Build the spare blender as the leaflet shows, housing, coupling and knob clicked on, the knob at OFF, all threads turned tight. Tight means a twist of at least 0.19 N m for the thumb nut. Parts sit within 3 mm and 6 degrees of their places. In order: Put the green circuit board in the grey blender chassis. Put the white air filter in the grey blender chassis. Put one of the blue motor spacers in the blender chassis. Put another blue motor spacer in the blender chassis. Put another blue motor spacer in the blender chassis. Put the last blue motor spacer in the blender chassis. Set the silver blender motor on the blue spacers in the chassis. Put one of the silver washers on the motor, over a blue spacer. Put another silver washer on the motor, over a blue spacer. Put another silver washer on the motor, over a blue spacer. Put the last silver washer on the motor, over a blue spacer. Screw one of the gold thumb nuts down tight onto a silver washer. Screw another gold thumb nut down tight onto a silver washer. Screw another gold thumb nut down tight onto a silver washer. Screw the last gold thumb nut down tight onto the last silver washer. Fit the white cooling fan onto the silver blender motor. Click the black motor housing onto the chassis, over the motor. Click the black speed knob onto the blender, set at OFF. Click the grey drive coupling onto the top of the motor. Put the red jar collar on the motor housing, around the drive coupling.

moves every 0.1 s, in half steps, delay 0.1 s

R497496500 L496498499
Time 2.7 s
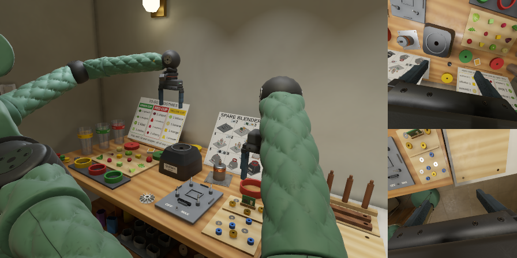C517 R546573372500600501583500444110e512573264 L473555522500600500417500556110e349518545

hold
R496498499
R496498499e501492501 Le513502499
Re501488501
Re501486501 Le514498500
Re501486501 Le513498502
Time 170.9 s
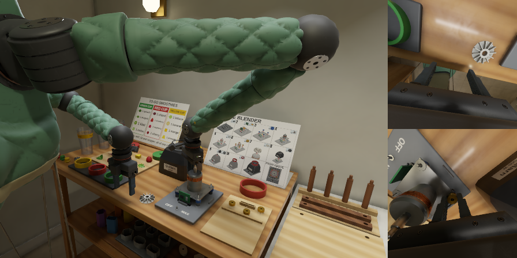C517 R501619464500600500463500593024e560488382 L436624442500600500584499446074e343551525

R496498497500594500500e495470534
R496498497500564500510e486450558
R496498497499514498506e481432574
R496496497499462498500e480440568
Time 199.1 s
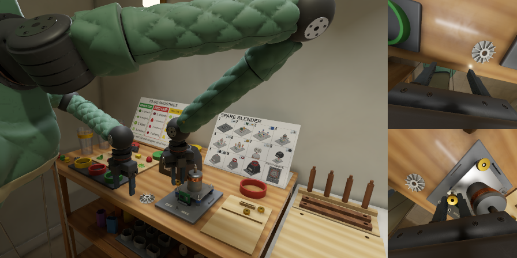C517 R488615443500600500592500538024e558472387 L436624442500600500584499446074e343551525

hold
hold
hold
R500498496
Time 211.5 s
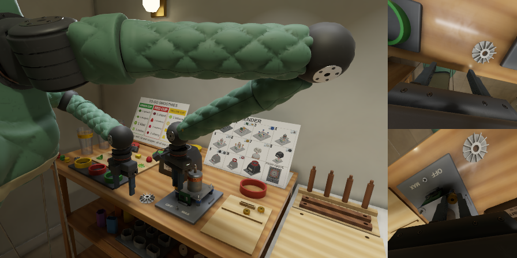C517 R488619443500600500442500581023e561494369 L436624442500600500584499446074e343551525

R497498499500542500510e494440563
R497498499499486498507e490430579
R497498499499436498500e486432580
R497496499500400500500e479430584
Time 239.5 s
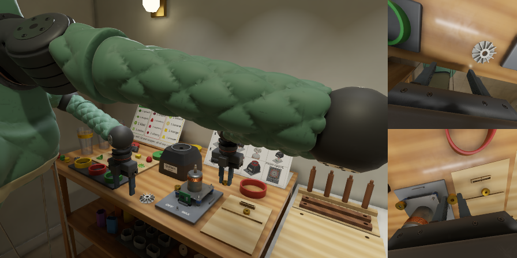C517 R531613444501600500588499453023e551521324 L436624442500600500584499446074e343551525

R443494528501450502500
R461508517501466502500
R480514505500482500500e518434572
R491512500e512448556
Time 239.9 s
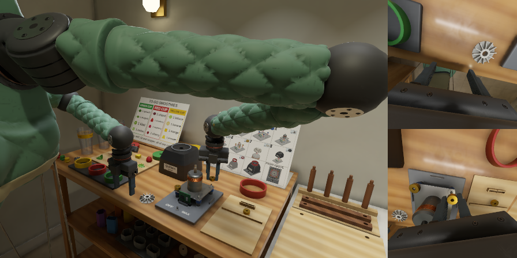C517 R521613450500600500599500484023e558506340 L436624442500600500584499446074e343551525

Re507468537
hold
hold
hold
hold
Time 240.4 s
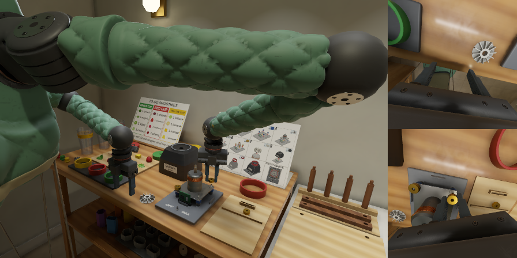C517 R521615450501600500599499485023e559501345 L436624442500600500584499446074e343551525

hold
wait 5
R498498496
R500500496
R501504497
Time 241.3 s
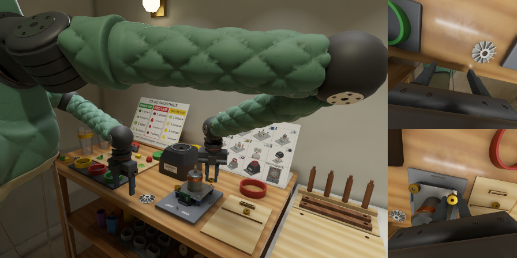C517 R521615450501600500599499485023e559501345 L436624442500600500584499446074e343551525

R499506498
R497506499
R498506496
R498506496
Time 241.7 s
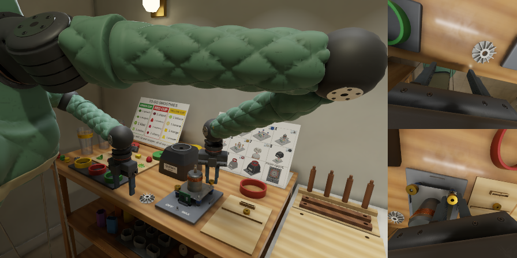C517 R521617450501600500599499485023e559499347 L436624442500600500584499446074e343551525

R498504496
R498502496
hold
R499496498500500500500
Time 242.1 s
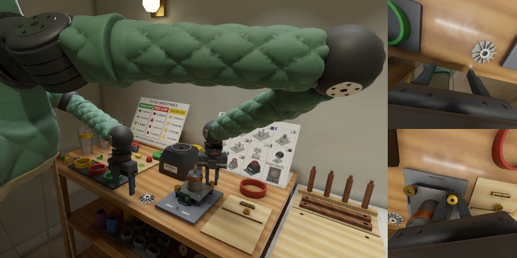C517 R521619450500600500599500485023e560498349 L436624442500600500584499446074e343551525

hold
hold
R499496498500526500500
R499496498500554500500
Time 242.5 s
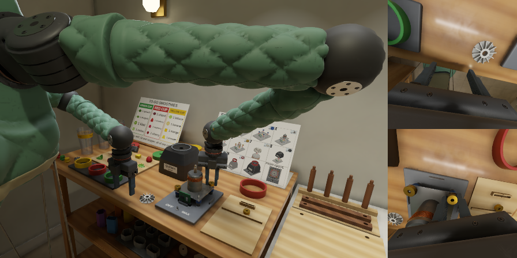C517 R521619450500600500599500483023e560498349 L436624442500600500584499446074e343551525

R499496498500582500500
R499496498500600500500
R498496496500612500500
R498496496500616500500e501498511
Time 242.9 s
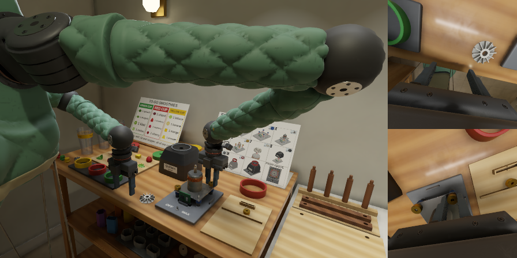C517 R521619450500600500570500429023e560498349 L436624442500600500584499446074e343551525

R499496498500612500500
R497496499500612500500
R497496499502614499500
R497496499502614499500
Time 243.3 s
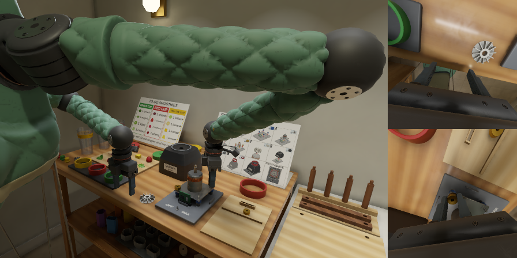C517 R521619450500600500495500400023e560499348 L436624442501600500584499446074e343551525

R499496498500614500500
R499496498500614500500e504498509
R497496499502614499500
R497496499502614499500
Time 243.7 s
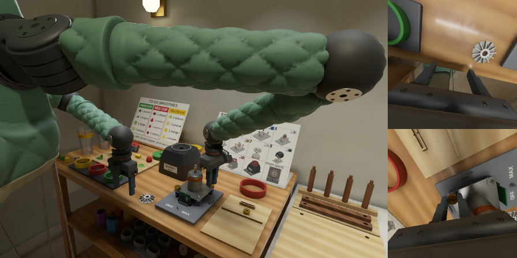C517 R521619450500600500424500435023e559500348 L436624442501600500584499446074e343551525

R497496499502614499500
R497496499500616500500
R497496499500612500500
R497496499502612499500
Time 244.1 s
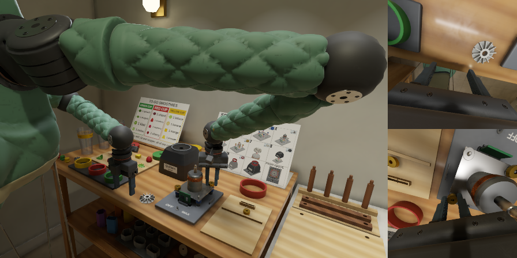C517 R521619450500600500401500513023e559501347 L436624442500600500584499446074e343551525

R499496498502612499500
R499496498500614500500
R499496498500616500500e504492518
R499496498499612498500
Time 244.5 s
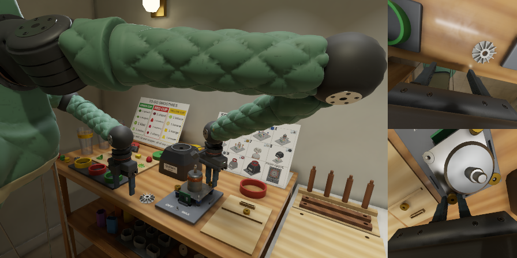C517 R521619450499600500442500581023e559501347 L436624442501600500584499446074e343551525

R499494498499612498500
R499494498500612500500
R499494498500612500500e504492516
R499494498499610498500
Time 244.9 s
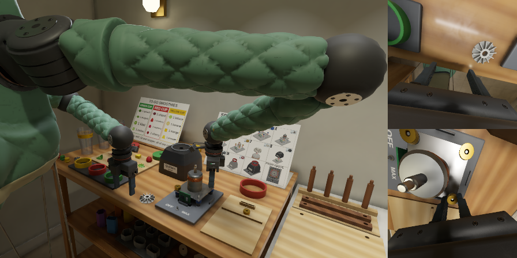C517 R521619450499600500520500598023e559502346 L436624442500600500584499446074e343551525

R499494498499592498500
R499496498500568500510e503470532
R499494498500514500507e504456540
R499494498499460498500
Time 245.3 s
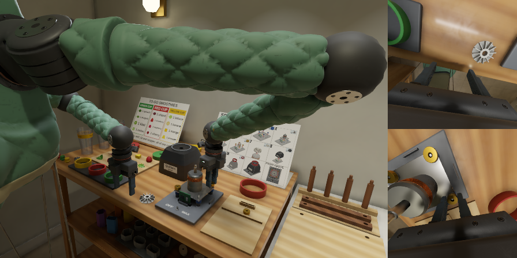C517 R521619450500600500570500571033e559501347 L436624442500600500584499446074e343551525

R498496496499418498500
R498498496500396500500
R498496496500388500500
R498496496500388500500
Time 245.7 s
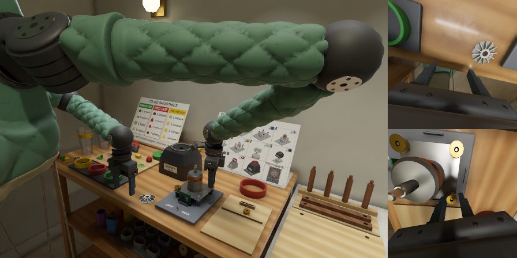C517 R521619450500600500516500599030e560496350 L436624442500600500584499446074e343551525

R498494496500386500500
R498494496500386500500
R498494496500386500500
R498496496500382500500e500444558
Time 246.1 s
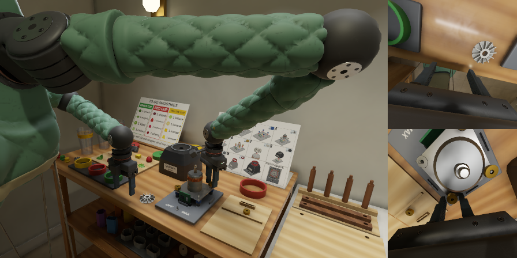C517 R521619450500600500438500579030e560491354 L436624442500600500584499446074e343551525

R498496496500388500500
R496494497502394499500e498468537
R496494497502394499500
R497496495500388500500
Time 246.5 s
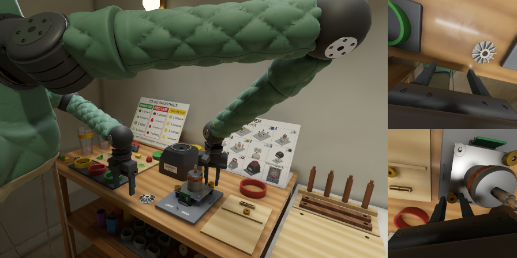C517 R521619450500600500401500511030e560482361 L436624442501600500584499446074e343551525

R499494498500384500500
R499496498500382500500
R499496498500382500500e488448571
R496496497500382500500
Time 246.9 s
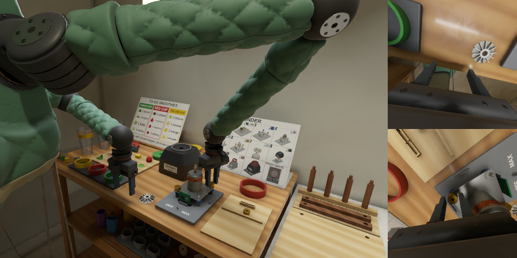C517 R521619450500600500426500432030e559472370 L436624442500600500584499446074e343551525

R496496497500380500500e483450578
R498498496500380500500
R499496498500382500500e476452581
R498496496500378500500e470452588
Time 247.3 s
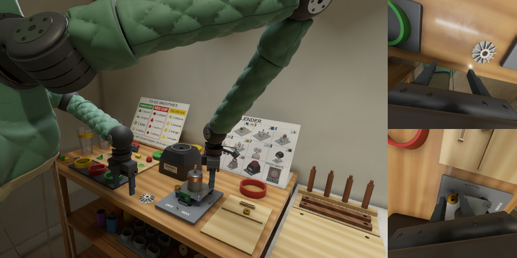C517 R521619450500600500504500400030e555461384 L436624442500600500584499446074e343551525

R496496497500382500500e468456589
R496496497500380500500e464458594
R496496497500380500500e456458605
R496496497500380500500e447460613
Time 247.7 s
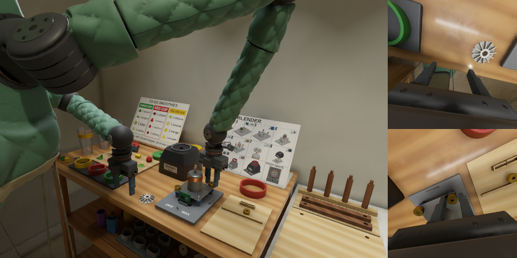C517 R521619450499600500579500439030e548450400 L436624442500600500584499446074e343551525

R496496497502390499497e455472594
R496496497502410499500e485498537
R497498495499436498500e509516496
R499498494499468498500
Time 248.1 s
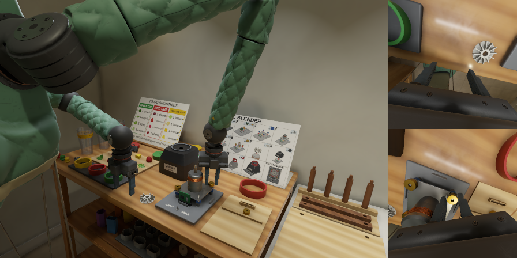C517 R521618450500600500600500507027e542444413 L436624442501600500584499446074e343551525

hold
hold
R496496500500500500500
hold
